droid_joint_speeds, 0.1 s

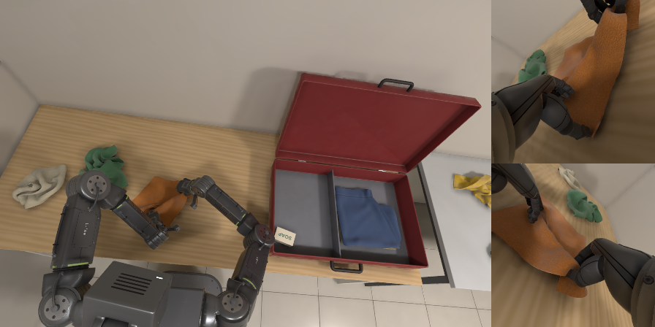R joints 51 23 -63 90 64 -62 -16, 511 21 837, 0 0 -100, 34 94 0, 1, tips 13 36 102, 14 50 105, 3 49 105, -11 44 102, -23 45 92. L joints 100 11 -142 127 48 -80 163, 378 113 801, 0 0 -100, -84 -54 0, 67, tips 12 0 104, 18 -79 105, 3 -79 105, -11 -80 102, -23 -79 90. Torso joints 704. Base. Camera 125 -152 1965, 45 -7 -89, 7 -99 12

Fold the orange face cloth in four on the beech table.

[0.00, 0.00, 0.00, 0.00, 0.00, 0.00, 0.00, 1.00, 0.000, 0.000, 0.000, 0.000, 0.000, 0.000, 0.000, 0.000, 0.000, 0.000, 0.000, 0.000, 0.000, 0.000, 0.000, -0.04, 0.00, -0.01, -0.04, -0.03, 0.00, 0.00, 0.16, 0.000, 0.000, 0.000, 0.000, 0.000, 0.000, 0.000, 0.000, 0.000, 0.000, 0.000, 0.000, 0.000, 0.000, 0.000, 0.000, 0.000, 0.000, 0.00]
